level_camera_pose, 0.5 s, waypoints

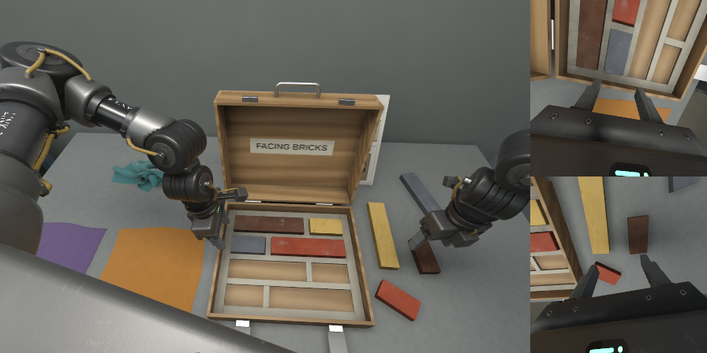R 396 567 247, -1 100 -1, 99 1 11, 74. L -108 588 284, 19 98 -2, -5 -1 -100, 60. Base. Head 17 52. Camera 707, 0 78 62, 100 0 0
R599642312499600499599501511074 L473647321519598498495499400060 B500500500 E500500

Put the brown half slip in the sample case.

R612655317500600500600500499074 E499500
